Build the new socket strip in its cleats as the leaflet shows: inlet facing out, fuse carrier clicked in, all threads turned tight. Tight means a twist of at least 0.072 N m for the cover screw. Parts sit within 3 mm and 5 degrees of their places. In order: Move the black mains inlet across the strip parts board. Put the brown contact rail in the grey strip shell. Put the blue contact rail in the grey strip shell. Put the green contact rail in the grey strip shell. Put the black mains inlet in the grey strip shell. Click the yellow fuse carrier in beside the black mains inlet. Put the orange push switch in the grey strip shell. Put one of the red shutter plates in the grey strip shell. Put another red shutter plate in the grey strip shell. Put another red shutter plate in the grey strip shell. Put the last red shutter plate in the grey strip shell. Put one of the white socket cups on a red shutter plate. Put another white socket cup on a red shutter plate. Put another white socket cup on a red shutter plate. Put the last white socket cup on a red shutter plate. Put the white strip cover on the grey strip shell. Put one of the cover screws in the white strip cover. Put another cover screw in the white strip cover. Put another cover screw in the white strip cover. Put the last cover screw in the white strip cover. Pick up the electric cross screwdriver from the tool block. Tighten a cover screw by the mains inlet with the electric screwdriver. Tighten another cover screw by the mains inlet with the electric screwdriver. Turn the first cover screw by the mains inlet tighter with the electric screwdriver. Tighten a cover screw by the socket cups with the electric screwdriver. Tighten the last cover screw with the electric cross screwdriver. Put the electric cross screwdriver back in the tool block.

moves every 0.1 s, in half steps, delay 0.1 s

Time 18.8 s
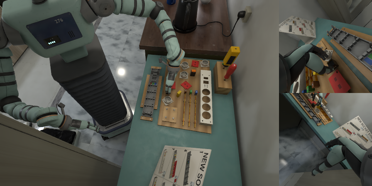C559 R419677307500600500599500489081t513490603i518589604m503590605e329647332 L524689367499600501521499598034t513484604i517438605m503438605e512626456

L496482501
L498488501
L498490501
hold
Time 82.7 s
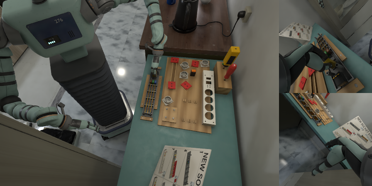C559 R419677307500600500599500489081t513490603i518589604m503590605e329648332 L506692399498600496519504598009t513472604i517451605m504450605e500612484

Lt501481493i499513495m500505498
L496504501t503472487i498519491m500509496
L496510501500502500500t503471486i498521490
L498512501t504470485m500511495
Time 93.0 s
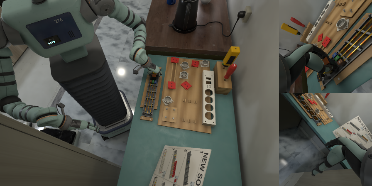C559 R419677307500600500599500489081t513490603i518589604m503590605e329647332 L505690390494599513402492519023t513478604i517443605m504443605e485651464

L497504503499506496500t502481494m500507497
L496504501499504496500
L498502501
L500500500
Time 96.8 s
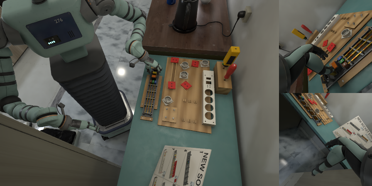C559 R419677307500600500599500489081t513490603i518589604m503590605e329647332 L505682391505600498403505524037t513486605i518436605m503436605e486645472

Li500498500
Lt500506501i499492501m500507497
Lt499514501i497484501m501521483
Lt500521499i496480499m501526466
Lt500518498i496484497m501516467
Lt500512498m500505478
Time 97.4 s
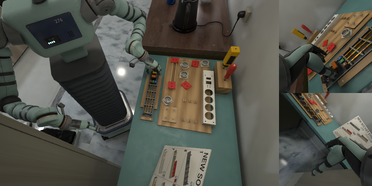C559 R419677307500600500599500489081t513490603i518589604m503590605e329647332 L505682391505600498403505524048t512499606i515420606m504458587e486645472

Lm501501490
Lm500501495
hold
hold
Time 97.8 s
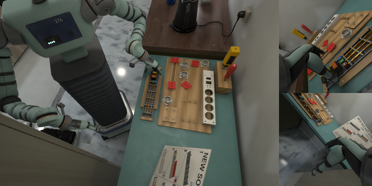C559 R419677307500600500599500489081t513490603i518589604m503590605e329647332 L505682391505600498403505524059t513510603i513415605m505463564e486645472

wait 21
L500496500
L510486497500504500500
L525480494501512502500t500493501i500503500
L552496486501522502500t500489499i500508496
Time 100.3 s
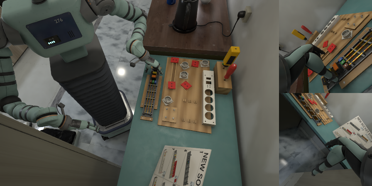C559 R419677307500600500599500489081t513490603i518589604m503590605e329647332 L506681391504600498404504526058t513510603i513415605m505463563e487644472

L577514479501532502500t500487493i500510490
L592522474501538502500t500492493i500508489
L596524473501540502500t500497494i500501493
L596522473501540502500t500498498i500499500e553436476
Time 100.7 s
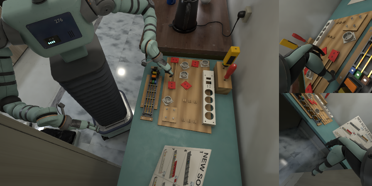C559 R419677307500600500599500489081t513490603i518589604m503590605e329647332 L524685386502600499413502549038t513496598i513428596m505463563e500631472

L594522474501540502500t500493499i500505500m501500498
L593522476501540502500t500498499i500502499m501500500
L587520478500536500500t500496499i500505499m500500499
L568518482499528498500t500494499i501506499m500500497
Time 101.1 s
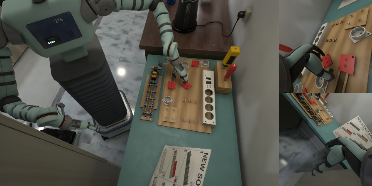C559 R419677307500600500599500489081t513490603i518589604m503590605e329647332 L545691380499600500431500573033t513492596i513430596m506463562e511619465

L547516488499518498500t500502498i500497499m500500501
L524514495500510500500
L506510500m500500502
L499506502i500498500
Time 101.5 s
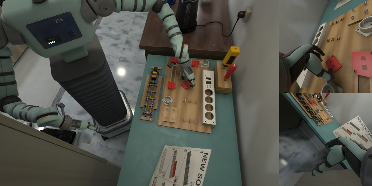C559 R419677307500600500599500489081t513490603i518589604m503590605e329647332 L554695377499600500441500581034t513493594i513428595m505464562e515617457

L496502501
L498500501
hold
hold
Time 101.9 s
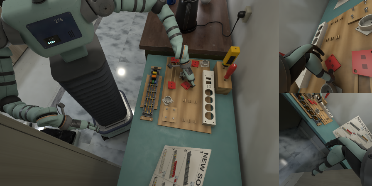C559 R419677307500600500599500489081t513490603i518589604m503590605e329647332 L554696377500600500441500581036t513494594i513427595m505464562e515618456

hold
L496496501e495512504
Le486530508
Le478542511
Le475546508
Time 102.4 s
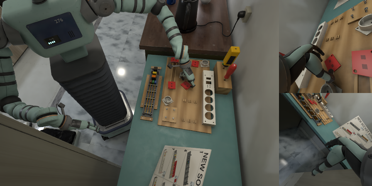C559 R419677307500600500599500489081t513490603i518589604m503590605e329647332 L554696377499600500441500580036t513494594i513427595m505464562e513621457

hold
Le492516500
hold
hold
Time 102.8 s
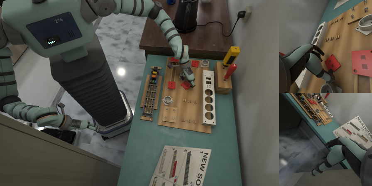C559 R419677307500600500599500489081t513490603i518589604m503590605e329647332 L554696377499600500441499581036t513494594i513427595m505464562e510628458

hold
L496506501
L496518501
L498520501499500498500
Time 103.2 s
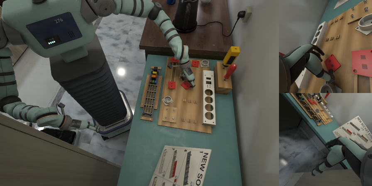C559 R419677307500600500599500489081t513490603i518589604m503590605e329647332 L554697377499600500441500580036t513494594i513427595m505464562e509628458

L498516501
L499510502
L498504501t500498498i500503497
L496502501t500498500i500502500
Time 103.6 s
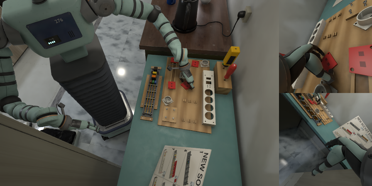C559 R419677307500600500599500489081t513490603i518589604m503590605e329647332 L554702378500600500441500581036t513494594i513427595m505464562e508631457

Lt500496500i500504500m500500498
L498498501t500498498i500500499m499500500
L498498501t500497499i500502499
Lt500496499i500504499m500500498
